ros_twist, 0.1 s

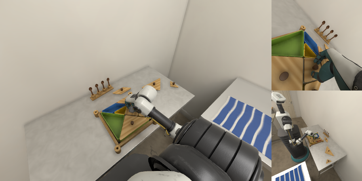R 382 -301 937, -2 -4 -100, 98 18 -2, 30, tips 15 23 124, 24 68 125, 7 70 125, -10 41 59, -21 39 53. Base. Head -40 46. Camera 53 -56 1530, 53 -44 -72, -64 -77 0

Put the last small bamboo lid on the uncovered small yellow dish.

twist: {linear: {x: 0.040, y: -0.080, z: 0.084}, angular: {x: 0.00, y: -0.01, z: -0.26}}
gripper: {position: 0.034}
thumb: {thumb_x: -0.002, thumb_y: -0.016, thumb_z: 0.000}
index: {index_x: 0.000, index_y: 0.010, index_z: 0.000}
middle: {middle_x: 0.004, middle_y: 0.010, middle_z: 0.001}
ring: {ring_x: 0.001, ring_y: -0.006, ring_z: 0.022}
little: {little_x: 0.000, little_y: 0.000, little_z: 0.000}
cmd_vel: {linear: {x: 0.000, y: 0.000}, angular: {z: 0.00}}
head: {pan: 0.00, tilt: 0.00}
